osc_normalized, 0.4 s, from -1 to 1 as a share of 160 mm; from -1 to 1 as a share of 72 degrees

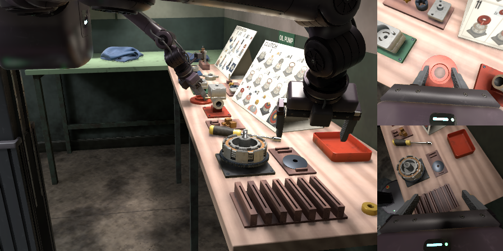R 602 -324 134, 19 50 -84, 94 -34 0, 110. L 515 456 -5, 54 19 -82, 34 -94 0, 55. Base. Camera 284 -906 388, 12 93 -36, 99 -13 -1

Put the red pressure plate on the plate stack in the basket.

[0.000, 0.000, 0.000, 0.000, 0.000, 0.000, -1.00, 0.006, -0.009, 0.201, -0.001, 0.002, -0.010, 0.17, 0.000, 0.000, 0.000]
